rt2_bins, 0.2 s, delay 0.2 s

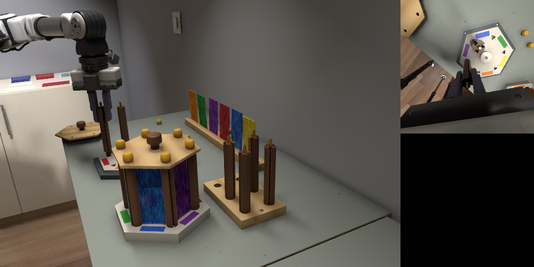R 539 78 133, -1 0 -100, 93 -37 -1, 20. Base. Camera 551 -798 388, 25 90 -35, 96 -29 -5

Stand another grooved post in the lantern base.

0 128 128 125 128 128 128 231 128 128 128
